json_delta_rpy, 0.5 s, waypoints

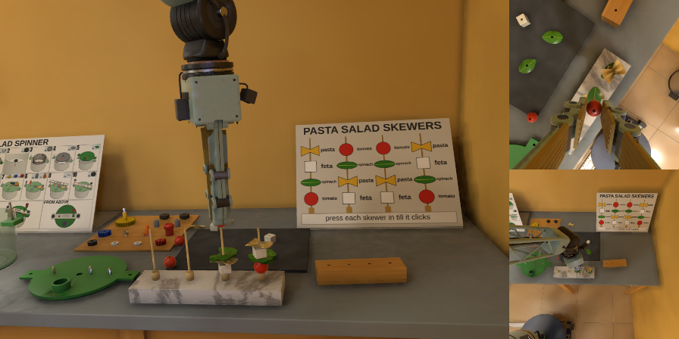R 649 217 174, 0 0 -100, -15 -99 0, 25. Base. Camera 405 -496 404, 40 89 -21, 90 -42 -6

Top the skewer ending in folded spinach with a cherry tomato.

{"arm": {"position": {"x": -0.3, "y": -0.2, "z": -43.6}, "rotation": {"roll": 0.0, "pitch": -0.1, "yaw": 0.0}, "grip": 0.00}, "base": {"forward": -0.1, "left": 0.1, "turn_left": 0.0}}
